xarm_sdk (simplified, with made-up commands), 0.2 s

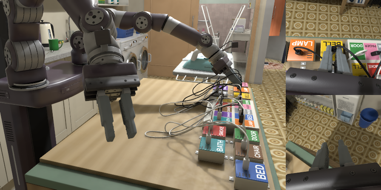R 547 -513 196, 43 -56 -70, -79 -62 1, 26. L 761 228 100, 70 -11 -71, -16 -99 0, 12. Base. Camera 701 -860 390, -30 90 -32, 95 32 0
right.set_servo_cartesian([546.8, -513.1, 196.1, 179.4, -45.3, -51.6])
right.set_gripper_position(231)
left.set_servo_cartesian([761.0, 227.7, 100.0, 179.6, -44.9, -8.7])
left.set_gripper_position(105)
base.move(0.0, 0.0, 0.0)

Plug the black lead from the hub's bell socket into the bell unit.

right.set_servo_cartesian([547.0, -513.0, 196.1, 179.5, -45.2, -51.6])
left.set_servo_cartesian([760.9, 227.2, 100.2, 180.0, -44.9, -8.9])
left.set_gripper_position(0)
base.move(0.1, 0.0, 0.0)
